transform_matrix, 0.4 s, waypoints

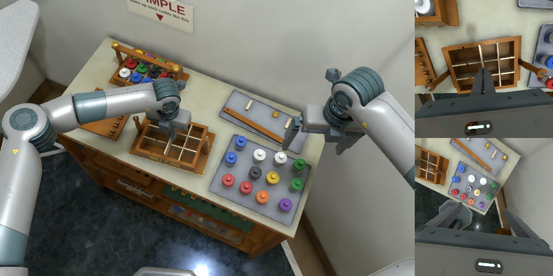R 537 -408 321, 0 0 -100, 0 -100 0, 128. L 655 -18 74, 0 0 -100, -22 -97 0, 3. Base. Camera 175 -137 1087, 43 0 -90, 7 -100 3
right matrix: 1.000 0.000 -0.002 0.537 0.000 -1.000 0.001 -0.408 -0.002 -0.001 -1.000 0.321; gripper: 0.128
left matrix: 0.974 -0.225 0.002 0.655 -0.225 -0.974 -0.001 -0.018 0.003 0.000 -1.000 0.074; gripper: 0.003
base: 0.000 0.000 0.000

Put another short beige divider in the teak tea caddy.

right matrix: 1.000 0.000 -0.002 0.537 0.000 -1.000 0.001 -0.409 -0.002 -0.001 -1.000 0.321
left matrix: 0.974 -0.225 0.002 0.656 -0.225 -0.974 -0.001 -0.018 0.002 0.000 -1.000 0.062; gripper: 0.000
